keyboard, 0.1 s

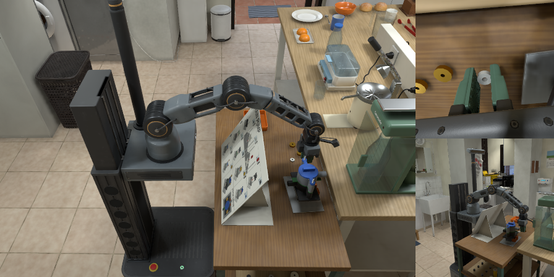R 377 1036 956, 1 100 0, 8 0 -100, 18. Base. Camera 1964, -3 69 73, 100 4 0

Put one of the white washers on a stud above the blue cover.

> a2 r25 s4 q10 x18
